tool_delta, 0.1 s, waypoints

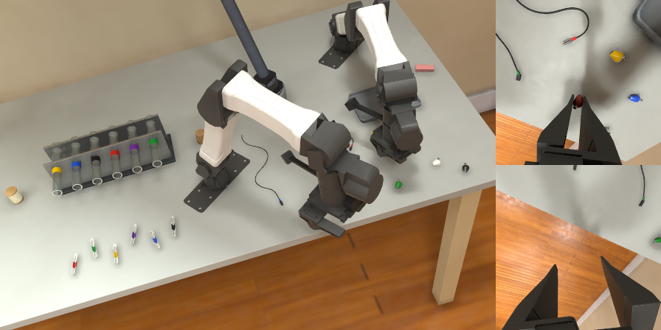R -9 1003 669, 4 100 -4, 65 0 76, 75. L 150 1090 891, 2 100 -2, 83 0 56, 16. Camera 1126, -13 77 63, 99 17 0

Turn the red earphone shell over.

R500500500500500500496 L492510514498502465504
